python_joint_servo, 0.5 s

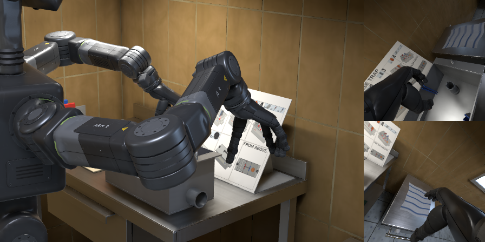R joints 125 77 -105 120 81 -75 44, 428 -334 274, 0 0 -100, 100 0 0, 96, tips 15 -12 123, 21 106 124, 4 106 125, -13 107 122, -28 104 102. L joints 102 44 -95 116 68 -67 57, 468 102 198, 0 0 -100, -93 37 0, 45, tips 15 -17 125, 24 -76 125, 6 -77 126, -10 -41 62, -22 -40 56. Torso joints 322. Base. Camera -317 -1337 723, 47 83 -29, 87 -49 1
right.servo_j([2.185, 1.339, -1.826, 2.090, 1.406, -1.314, 0.774])
right.gripper.move(0.096)
right.move_thumb(0.015, -0.012, 0.123)
right.move_index(0.021, 0.106, 0.124)
right.move_middle(0.004, 0.106, 0.125)
right.move_ring(-0.013, 0.107, 0.122)
right.move_little(-0.028, 0.104, 0.102)
left.servo_j([1.776, 0.767, -1.653, 2.027, 1.180, -1.162, 0.991])
left.gripper.move(0.045)
left.move_thumb(0.015, -0.017, 0.125)
left.move_index(0.024, -0.076, 0.125)
left.move_middle(0.006, -0.077, 0.126)
left.move_ring(-0.010, -0.041, 0.062)
left.move_little(-0.022, -0.040, 0.056)
torso.move(0.322)
base.move(0.000, 0.000, 0.000)

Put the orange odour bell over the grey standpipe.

right.servo_j([2.186, 1.340, -1.826, 2.090, 1.406, -1.314, 0.772])
left.servo_j([1.763, 1.093, -1.643, 1.931, 1.467, -1.004, 0.344])
left.gripper.move(0.039)
left.move_thumb(0.015, -0.019, 0.124)
left.move_index(0.024, -0.074, 0.125)
left.move_middle(0.006, -0.074, 0.125)
left.move_ring(-0.010, -0.040, 0.066)
left.move_little(-0.021, -0.040, 0.059)
